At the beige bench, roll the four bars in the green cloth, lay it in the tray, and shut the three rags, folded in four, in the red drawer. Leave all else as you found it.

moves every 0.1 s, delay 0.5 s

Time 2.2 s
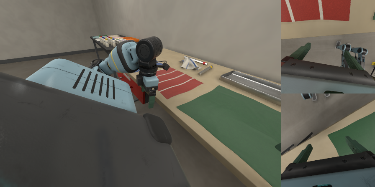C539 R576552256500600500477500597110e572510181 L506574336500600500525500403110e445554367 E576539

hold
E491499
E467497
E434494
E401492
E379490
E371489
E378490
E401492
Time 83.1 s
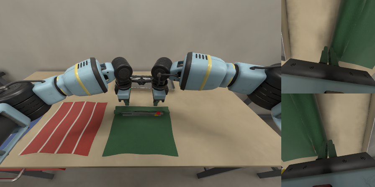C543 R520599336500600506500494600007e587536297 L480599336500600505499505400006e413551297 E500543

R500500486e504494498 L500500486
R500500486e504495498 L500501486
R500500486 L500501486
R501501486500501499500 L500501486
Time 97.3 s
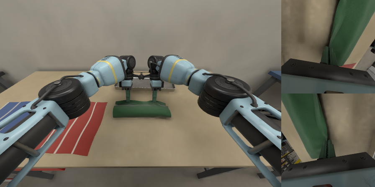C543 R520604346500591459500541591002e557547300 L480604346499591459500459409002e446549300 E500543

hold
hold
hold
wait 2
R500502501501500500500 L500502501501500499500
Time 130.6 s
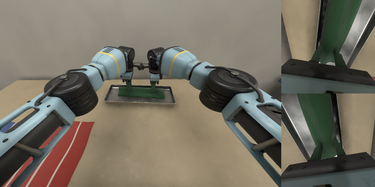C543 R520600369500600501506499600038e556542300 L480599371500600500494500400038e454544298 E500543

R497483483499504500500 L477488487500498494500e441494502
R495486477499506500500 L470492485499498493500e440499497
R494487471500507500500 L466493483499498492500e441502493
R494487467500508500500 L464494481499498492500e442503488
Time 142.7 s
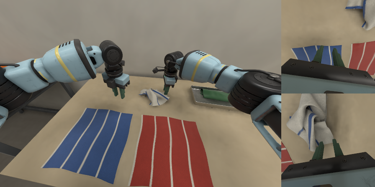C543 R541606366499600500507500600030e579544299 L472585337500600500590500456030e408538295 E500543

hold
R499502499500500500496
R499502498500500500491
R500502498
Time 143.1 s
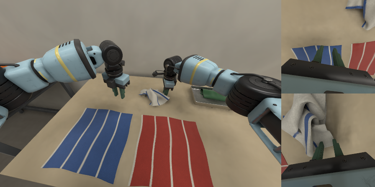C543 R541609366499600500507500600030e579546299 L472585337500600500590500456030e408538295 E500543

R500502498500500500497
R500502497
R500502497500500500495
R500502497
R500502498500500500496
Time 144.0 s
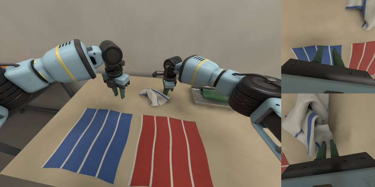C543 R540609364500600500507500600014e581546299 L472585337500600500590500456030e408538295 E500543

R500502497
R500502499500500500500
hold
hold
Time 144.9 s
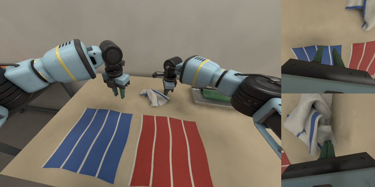C543 R540609363500600500507500600000e582546298 L472585337500600500590500456030e408538295 E500543

hold
R500500500
hold
hold
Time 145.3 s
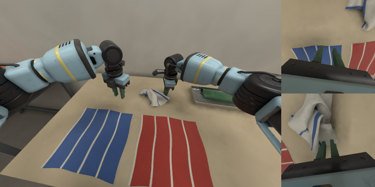C543 R540604362500600500507500600029e583543298 L472585337500600500590500456030e408538295 E500543

hold
R500502500
R500505500
R501509500
R501511499
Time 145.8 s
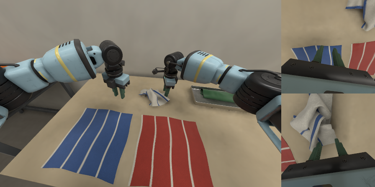C543 R540603362500600500507500600044e582543298 L472585337500600500590500456030e408538295 E500543

R501511499
R501510499
R500507500
R500505500
hold
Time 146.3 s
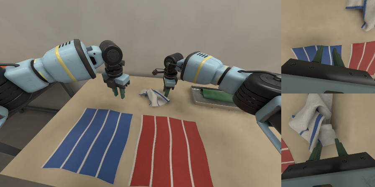C543 R540606362500600500507500600044e583544298 L472585337500600500590500456030e408538295 E500543

hold
hold
R500503499500500500496
R500503499500500500491
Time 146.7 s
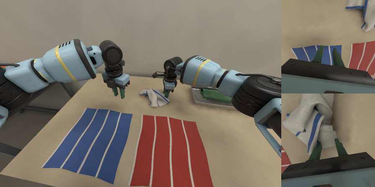C543 R540609362500600500507500600044e583546298 L472585337500600500590500456030e408538295 E500543

R500503498
R500503498500500500497
R500503498
R500503498500500500496
hold
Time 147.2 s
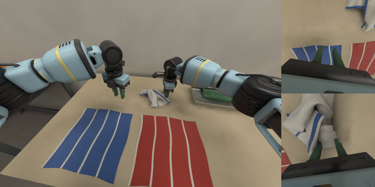C543 R540609362500600500507500600035e583546298 L472585337500600500590500456030e408538295 E500543

R500503498500500500496
hold
R500503498
hold
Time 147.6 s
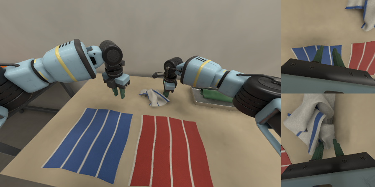C543 R540609361500600500507500600028e584546298 L472585337500600500590500456030e408538295 E500543

hold
hold
R501503499499500500496
R500503498499500500491
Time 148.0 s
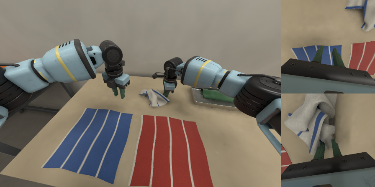C543 R540609360500600500507500600024e584546298 L472585337500600500590500456030e408538295 E500543

R500503498
R500503498500500500497
hold
R500503498500500500494
R500503497500500500494
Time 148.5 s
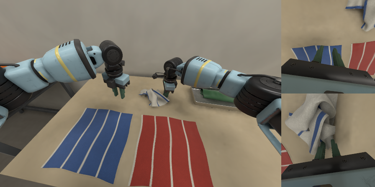C543 R540609360500600500507500600015e584546298 L472585337500600500590500456030e408538295 E500543

hold
R500503499499500500495
hold
hold
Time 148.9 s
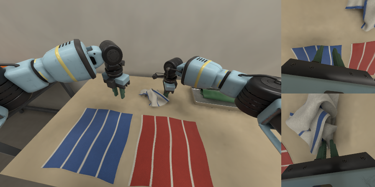C543 R540609359500600500507500600005e585546298 L472585337500600500590500456030e408538295 E500543

R501500499500502500500 L501500500500499500510
R502496499500504500500 L503500501
R503490499500506500500 L507500501500498500500e506496502
R504485498500508500500e505489499 L509501501500496500500
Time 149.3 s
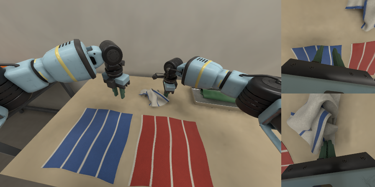C543 R540609359500600500507500600003e585546298 L472585337500600500590500456030e408538295 E500543

R505484497500510500500 L510501501500495500500
R505483498500511500500 L510500501500495500500
R505489497499510500500 L510501501500495500500
R506493497500510500500 L511501502500495500500
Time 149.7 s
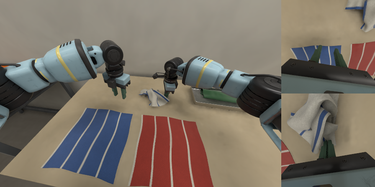C543 R541607358500600500512500599003e587544297 L473585338500600500591500458040e409537295 E500543

R506496497500511500500 L511500502500496500500
R506497497500511500500 L511500501500496500500
R506498496500510500500 L511501501500495500500
R507499496500510500500 L510501502501495500500
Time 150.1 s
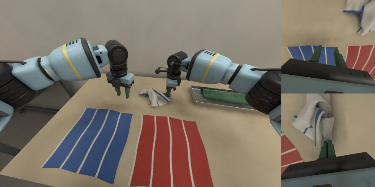C543 R543600357500600500527500596003e589540296 L478585338500600500594500465040e413536297 E500543

R507499496500510500500 L511501502501495500500
R507499496500511500500 L511501502500495500500
R507498497499511500500 L510501501500495500500
R507498497499510500500 L510501501500495500500
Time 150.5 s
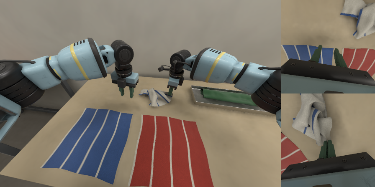C543 R545599355500600500542500591003e593539295 L483585339500600499596500472040e418536298 E500543

R506498496500510500500 L511501502500495500500
R507499496500511500500 L511500502500496500500
R507499497500511500500 L511500501500496500500
R506498496500510500500 L511501501500495499500
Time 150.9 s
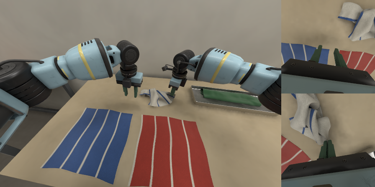C543 R549598354500600500557500582003e596538293 L487586339500600500598500480040e422537299 E500543

R506498496500510500500 L510501502500495499500
R507498497500511500500 L510501502501495500500
R507499496500511500500 L511501501501495500500e511497501
R507499496500510500500 L511501501500495500500e513496501
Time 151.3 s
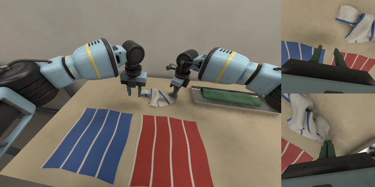C543 R552597352500600500569500572003e599538292 L492586340499600500599500486040e427537300 E500543

R507498497500510500500 L511500502500495500500
R506498496500510500500 L511501502500496500500
R506499496500510500500 L510501501500496500500
R507499497500511500500 L510501501500495500500
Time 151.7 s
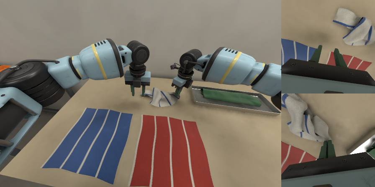C543 R554597350500600500580500560003e602538290 L497586341500600500600500494040e432537300 E500543

R507498496499511500500 L510501502500495500500
R507498496500510500500 L511501502500495500500
R506498497500510500500 L511500502501495500500
R506499497500511500500 L511500501501496500500
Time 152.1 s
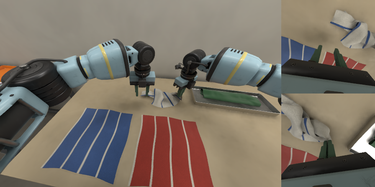C543 R557596349500600501588500547003e605537289 L502587341500600500600500501040e437537300 E500543

R506499497500509500500 L509500501500496500500
R505499497500507500500 L508501501500496500500
R503499498500505500500 L505501501
R502499499500503500500 L503500501500499500500
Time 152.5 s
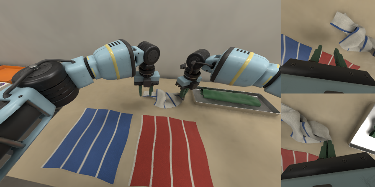C543 R560595347500600500595500532003e608537287 L506587342500600500600500509040e442537300 E500543

L501500500
hold
hold
hold
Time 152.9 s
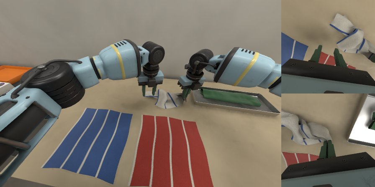C543 R562595346500600500598500521003e609537286 L510587343500600500599500514040e446537300 E500543

hold
R499500500
R497500500 L498500500
R495500501 L495500501 B500498498
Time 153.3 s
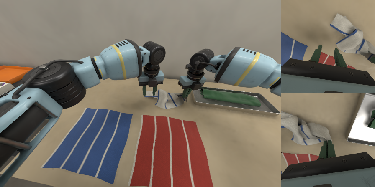C543 R563595346500600500598500519003e610537286 L510587343500600500599500515040e447537299 E500543

R492500503 L491500501500499499500 B499495496
R489500504500499501500 L489500501 B499493495
R486500504 L486500502500498500500 B499492493
R482500504500498500500 L483500502 B498491492
R479500505e483496509 L480500502500498500500e481498501 B498489491
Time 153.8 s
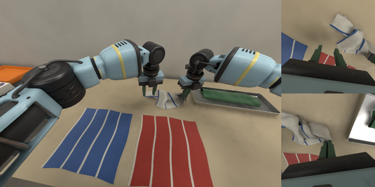C543 R562595346500600500598500520003e609537286 L509587343500600500599500515040e446537300 E500543

R476500505500498500500 L477500502500498500500e479496500 B498487490
R475500506500498500500 L476500502500498500500 B498486489
R474501507500498500500 L475500502500497500500 B497486488
R473500506500497500500 L472500501 B497485488
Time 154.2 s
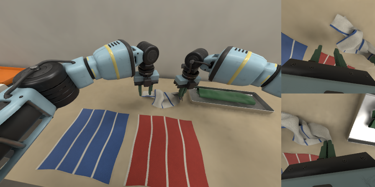C543 R555595348500600500598500522003e604537289 L503587344500600500599500517040e439538300 E500543

R471499505501497500500 L471499501499498500500 B497485487
R471500505501498500500 L472500501499497501500 B497485487
R472501506500498500500 L473501501500497501500 B498485487
R472500506500497500500 L473500501500498500500 B498485488
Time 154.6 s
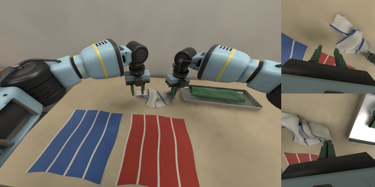C543 R544595351500600500597500524003e595536294 L492588344500600500598499521040e429537300 E500543

R473500505 L474500501500498500500 B497485488
R474500503500498500500 L475500500500498500500e481498495 B497486489
R477500503500498500500 L478500499500498500500e483497495 B498488490
R479500503500498500500 L479500500500498500500 B498489491
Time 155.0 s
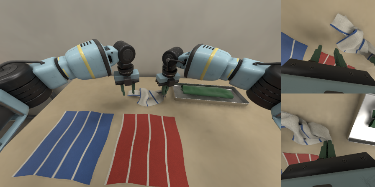C543 R531595353500600500596500528003e584536298 L479587345500600500597500524040e418538298 E500543

R481500503 L482501500500498500500 B499490492
R484500502501499500500 L485500500500498500500 B499491493
R488500502 L489500500 B499493494
R492500501500499500500 L491500500 B499496496
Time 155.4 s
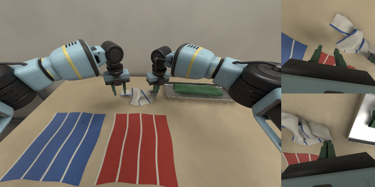C543 R520595355500600500595500532003e573537300 L468587345500600500596500527040e409537296 E500543

R495500500 L494500500 B499498498
R497500500 L497500500
hold
hold
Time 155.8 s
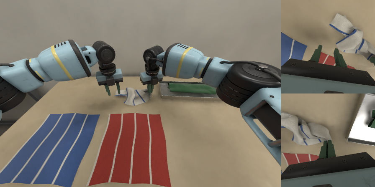C543 R513595356500600501594500534003e566537300 L462587345500600500595500530040e404537294 E500543

L500500500500500500503
R500500500500500501500 L502501500500502500500
R500500500500501503500 L504502500500503500500
R500500500499502505500 L507504501500505500500
